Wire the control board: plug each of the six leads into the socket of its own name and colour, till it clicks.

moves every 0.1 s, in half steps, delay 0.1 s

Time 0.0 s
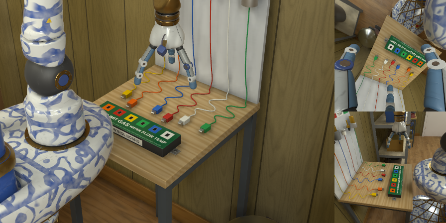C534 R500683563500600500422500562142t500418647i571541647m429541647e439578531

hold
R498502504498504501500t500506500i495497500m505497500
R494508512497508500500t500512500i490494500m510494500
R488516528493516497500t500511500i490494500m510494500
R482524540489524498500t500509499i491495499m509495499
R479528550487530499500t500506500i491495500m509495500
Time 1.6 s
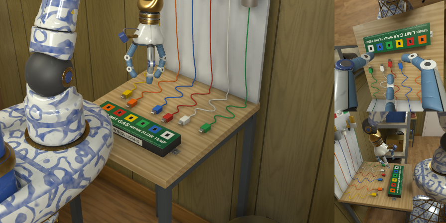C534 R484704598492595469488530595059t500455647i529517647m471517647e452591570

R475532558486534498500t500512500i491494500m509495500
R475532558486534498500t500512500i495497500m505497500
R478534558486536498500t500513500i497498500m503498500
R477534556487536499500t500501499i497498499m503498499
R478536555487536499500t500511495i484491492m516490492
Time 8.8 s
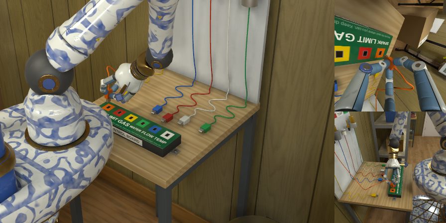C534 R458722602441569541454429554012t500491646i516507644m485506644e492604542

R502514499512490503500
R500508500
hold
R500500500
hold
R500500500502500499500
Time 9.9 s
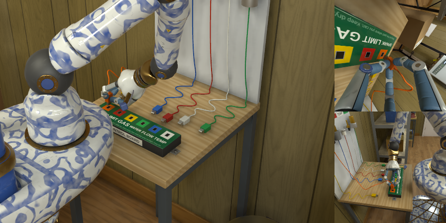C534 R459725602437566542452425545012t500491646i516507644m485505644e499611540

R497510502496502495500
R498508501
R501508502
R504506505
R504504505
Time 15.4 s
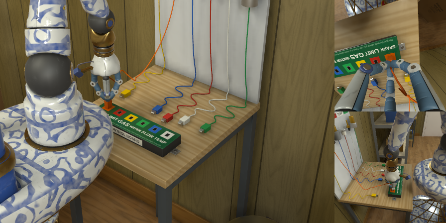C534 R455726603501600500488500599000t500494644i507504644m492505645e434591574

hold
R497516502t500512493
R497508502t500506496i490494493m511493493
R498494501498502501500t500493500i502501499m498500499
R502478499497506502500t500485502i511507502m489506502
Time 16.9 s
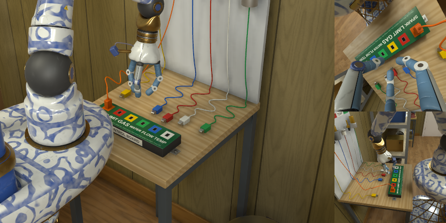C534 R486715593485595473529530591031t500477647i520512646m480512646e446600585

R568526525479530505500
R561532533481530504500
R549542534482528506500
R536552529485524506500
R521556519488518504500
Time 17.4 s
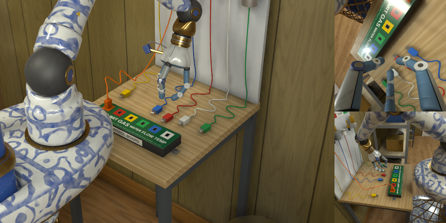C534 R501722599472588463548547574031t500477647i520512646m480512646e459618596

R511552512493514500500
R505536506497510500500
R501520504
R501508502500502500500
R500502500500500500500
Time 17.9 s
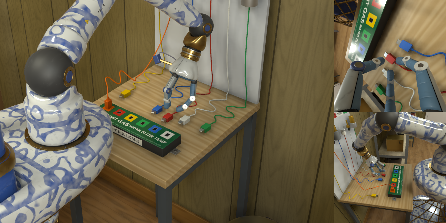C534 R504733602466585460555553565031t500477647i520512646m480512646e466632600

hold
hold
hold
R496502495
R493506490500498500500
R491512487
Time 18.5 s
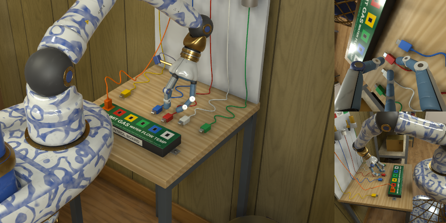C534 R504734602466585460555553565031t500477647i520512646m480512646e466632600

R491518487500498500500e492506506
R493518490
R496516495
R499512498
R500506500
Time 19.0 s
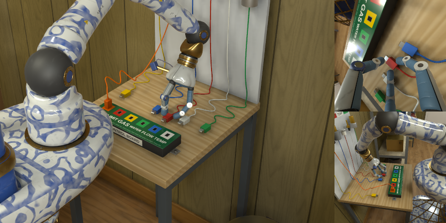C534 R502738599466585459554553565030t500477647i520512646m481511646e465633601

R500504500
Rm498501501
hold
hold
hold
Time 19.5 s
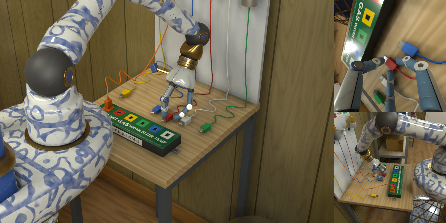C534 R502739599466585459554553565030t500477647i520512646m480512647e465634601

hold
Rt500512500i493496501m507496501
Ri485491492m515491492
Ri485491492m515491492
Ri484492491m516492491
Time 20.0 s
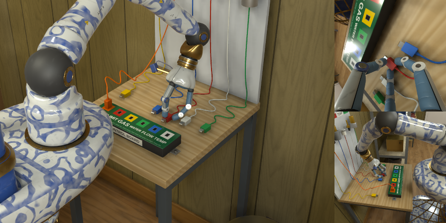C534 R502739599466585459554553565016t500487647i516507645m484507646e465634601

Rt500503499i483495491m517495491
Rt500505498i482497491m518497491
Rt500506497
Rt500507496
Rt500507496
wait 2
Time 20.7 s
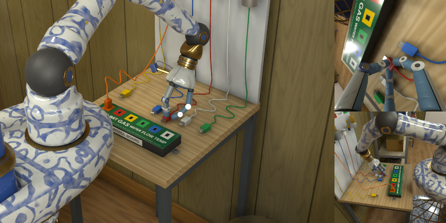C534 R502739599466585459554553565012t500490645i515506645m485506645e465634601

R500494500503496500500
R499486498508492501500
R499474496516488501500
R501466494521484502500
R499460496525478504500
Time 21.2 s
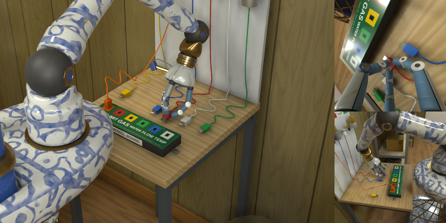C534 R502736599468587463550549571012t500491645i515506645m485506645e464629599

R499454496526476506500
R497450492528476504500
R496450491528476504500
R489458491526478506500
R481468491526478506500e492450459
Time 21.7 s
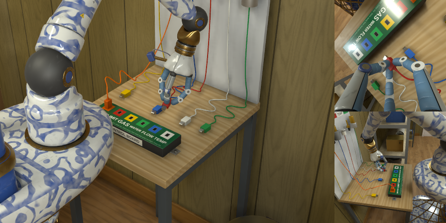C534 R501723598470594481529528592012t500491645i515506645m485506645e463608586

R473478490528476504500e491454460
R469488491528476504500
R466492490528476504500
R464494491528478504500
R463494490528478504500
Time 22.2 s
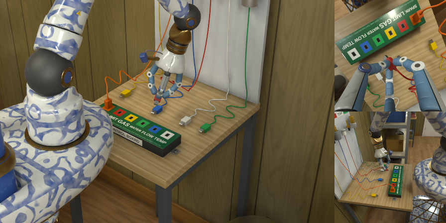C534 R493719596469595499507503600012t500491645i515506645m485506645e462598574

R466496490528476504500
R466496490529476506500
R467494492529476506500
R465496493528476504500
R464500494528476504500
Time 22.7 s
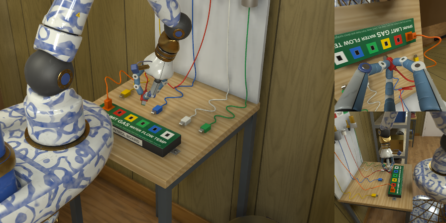C534 R483718594463591517485476596012t500491645i515506645m485506645e465593564

R462502495528476504500
R460504497529476506500
R459506498529478506500
R462506498528478504500
R467506499528476504500
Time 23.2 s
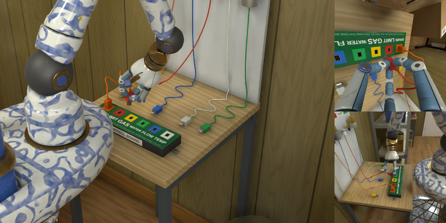C534 R472719593454583531467452581012t500491645i515506645m485506645e471593559

R476510500529476506500
R487512502529476506500
R494514502528476504500e541530502
R497518502525478504500
R501522504521484502500
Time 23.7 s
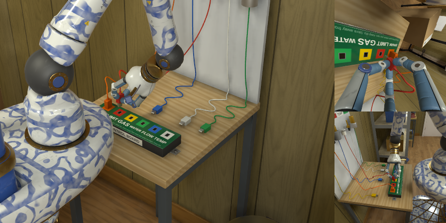C534 R467721594443572540454432557012t500491645i515506645m485506645e481600559

R502520503516488501500
R500514500508492501500
R500508500
hold
hold
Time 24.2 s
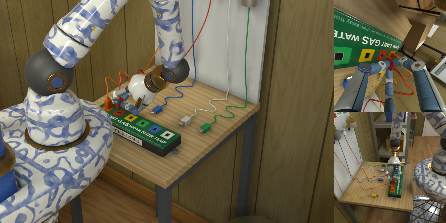C534 R467725595438567541451426546012t500491645i515506645m485506645e487605559

hold
hold
R500504500503502498500
R500508503505502496500
R500508503505504496500
R498508501505504496500
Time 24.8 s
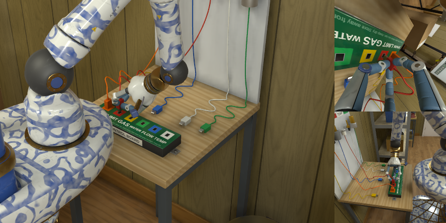C534 R467727595440567544450426545012t500491645i515506645m485506645e487605558

R498508501
R500508503
R502506503
R504504505502500499500
R501506502505500496500e518506474
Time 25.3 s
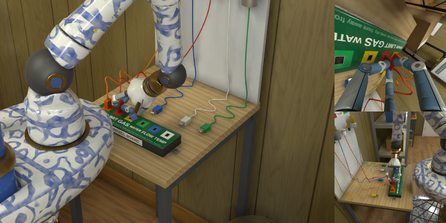C534 R467728596441567546450426544012t500492645i515507645m485506645e489607558

R499506498507500493500e529506444
R496508495503500483500t500494504e520496439
R495510496496500478500t500490506e504488455
R497508500495500484500t500486506e500490476
Rt500493503
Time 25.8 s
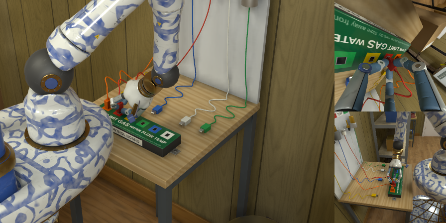C534 R467730595449573546441431543017t500485649i514508644m484507645e493606547

Rt500503498
Rt500508495
Rt500504498i487495494m514496494
R500504500496500495500t500498501i495498498m505499498
R498504501493500490500t500494503i501500500m499500500e492492496
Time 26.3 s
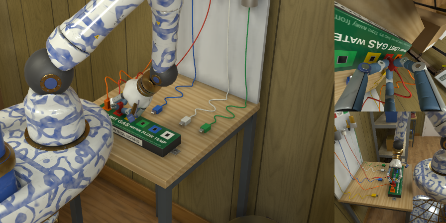C534 R467730595451574546440433544015t500487647i514508644m483506645e492605546

R497500502489502485500t500494502i501501500m499501500
R498496501484502482500t500495501i501501500m499502500e473474500
R497494502482504481500t500495501i501502500m499502500
R498492501482510481500t500492500i505504500m496504500e461468508
R496488501481518484500t500491498i507505501m496504500e459468508
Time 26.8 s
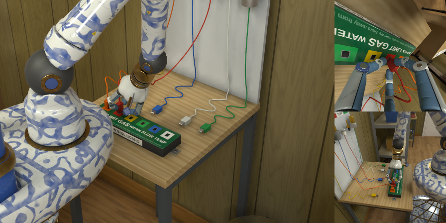C534 R467730595463585537433448553024t500480649i517510645m481508646e487600547

R494484502482524488500t500497498i506503502m497504501e447464516
R494482502480526490500t500501499i502501502m500502501e434464528
R493480500480528492500i499499501m502500501e425464532
R494480502483528493500i497498500m503499500
R494482502485524493500t500501499i497498500
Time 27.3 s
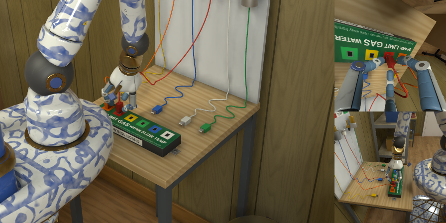C534 R466725595481595527446467577032t500477647i521513646m479512647e467589553

R496488501488518494500
R498492501492512496500
R498496501496506498500
hold
R500500500
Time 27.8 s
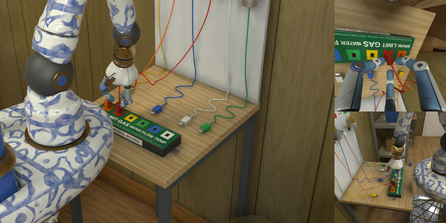C534 R465723595487597522453474584029t500478646i519511647m481511647e459587556

hold
Rt500502500i498499500m502499500
R500500500497504500500t500504500i496497500m504498500
R498500501493510497500t500504500m504498500
R497500502488518497500t500504500i496497500m504498500
R495500504484522495500t500504500i496498500m504497500
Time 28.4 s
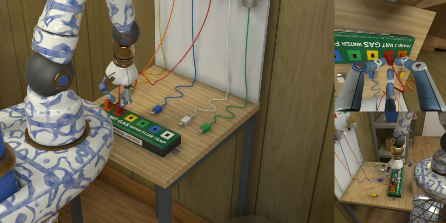C534 R465723595489597520457477587021t500481646i516509647m484509647e455586559

R494500505483526493500t500504500i495498500m504497500
R496500505483530493500t500504500i495498500m504497500
R496502505483530493500t500504500i495497500m505498500
R496504505483526493500t500504500m504498500
R496506505485520493500t500502499i497498498m503498498
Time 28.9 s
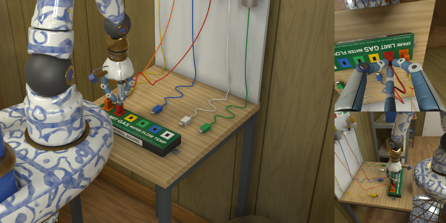C534 R464724596497600506479494598008t500488646i510506647m489506647e441588568

R498510501491512494500t500507497i491494495m510495495
R500514500496506498500t500505498i493496496m507496496
R500518500i493497497m507497497
R500520500t500504498i492497496m508497496
R500520500t500505498i491496496m509497496
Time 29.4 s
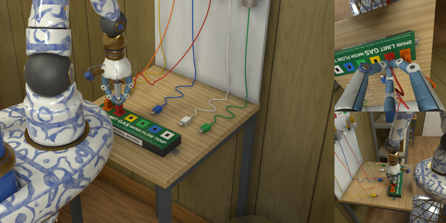C534 R464726597501600500488500599001t500491645i508503645m492503645e438590573

R497520500t500506497i490496495m510496495
R497520500i489495494m511495494
R497522500t500507497i488495494m512495494
Rt500508496i487494493m513494493
Rt500509496i486493492m514494492
Ri485493492m515493492
R497520500i485493491
R497516500t500504498i491496495m509496495
R497510500t500494501i503503500m497503500
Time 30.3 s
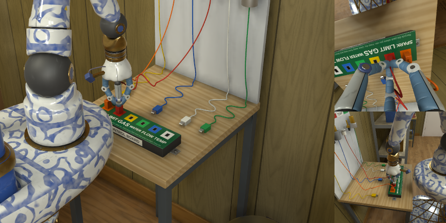C534 R464726596501600500488500599000t500492644i507503645m492503645e439590573

R496496501498502501500t500486502i511508502m489508502
R496478501497504502500t500485503i513509503m488509503
R494456505492510503500m490507502
R491444511488518504500i505503501m496503501
R483446525481524504500t500499500m499501500
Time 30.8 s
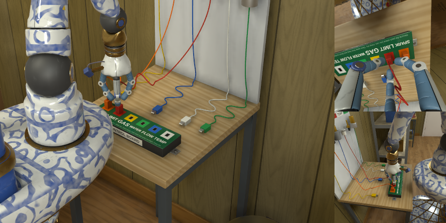C534 R463720597499600496493504600029t500477647i519511647m480511647e433588569

R473452537479526505500t500501500
R463466551477528506500t500501500e466520535
R459478562477530506500e469534552
R464490570480528507500e477542561
R476500572482526506500
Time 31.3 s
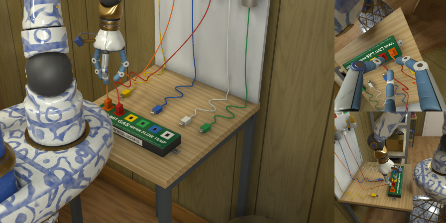C534 R454710609491597478518524596030t500477647i520511647m480512647e425594578

R498516576483524507500
R519528578485520506500
R535536579489518505500
R542542576491518504500
R543546573489520505500
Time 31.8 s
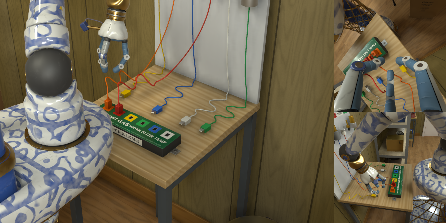C534 R456714628482593467534537586030t500477647i520511647m480512647e428609595

R540550565491520504500
R531556547491522504500
R523556525492522503500
R518546502494518502500
R513534483494514502500e513528508
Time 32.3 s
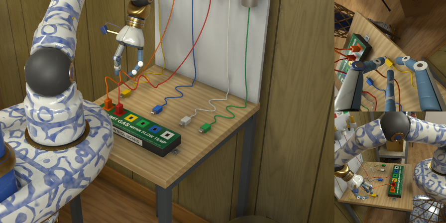C534 R464728642472588461548548574030t500477647i520511647m480512647e441633608

R509520471494506502500
R509512469495502504500
R508506474497500502500
R505502484497500502500
R501500492
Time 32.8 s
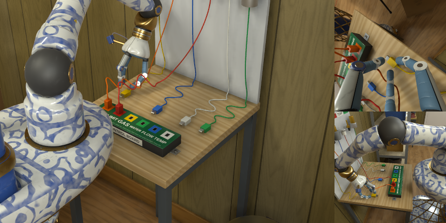C534 R467733635468585458551552568030t500477647i520511647m480512647e444636608

hold
hold
hold
hold
hold
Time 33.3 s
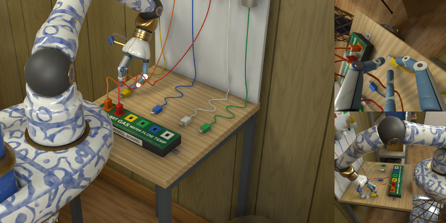C534 R467733634467585458551553568030t500477647i520511647m480512647e444636608

R500506500
R500510500499500498500
R502516499
R502520499
R502520499502500499500
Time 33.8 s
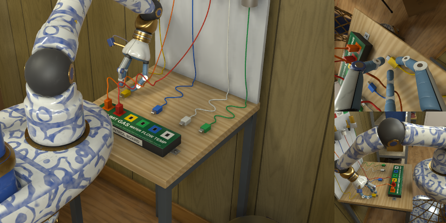C534 R467735634468584457551554567030t500477647i520511647m480512647e444638609

R501516502
R500510500
hold
hold
R500500500
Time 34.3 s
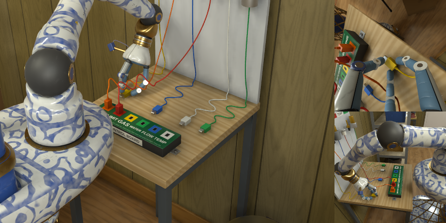C534 R468739635468585458551553568030t500477647i520511647m480512647e445640609

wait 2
Rt500509500i492495500m508495500
Rt500511500i484491492m515491493
Ri484491492m515491492
Ri484493491m516492491
Rt500504499i482496491m517496491
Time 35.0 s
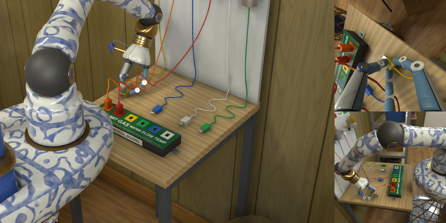C534 R468739634468585458551553568015t500486648i515505645m484505645e445640609

Rt500506498i482498491m518497491
Rt500508497
Rt500508496i482497491
Rt500508496
hold
hold
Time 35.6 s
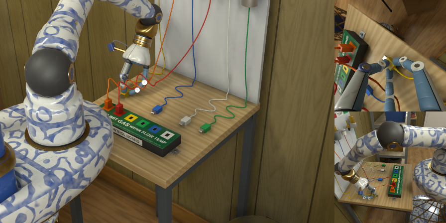C534 R468739634468585458551553568013t500490646i515506645m485506645e445640609

R497494502503496500500
R491486504508492501500
R483476510514488502500
R473466517520484503500
R470456519522480504500
